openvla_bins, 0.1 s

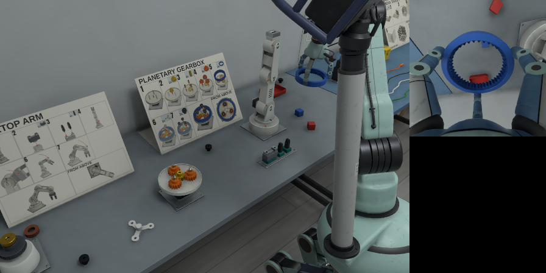R 448 -258 1416, 0 77 63, -100 -4 5, 125, tips 0 -71 147, 61 35 147, -61 35 147. Base. Camera 1586, -1 -82 -58

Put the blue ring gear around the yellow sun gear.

123 140 110 128 129 129 197 128 128 128 128 128 128 128 128 128 128 128 128
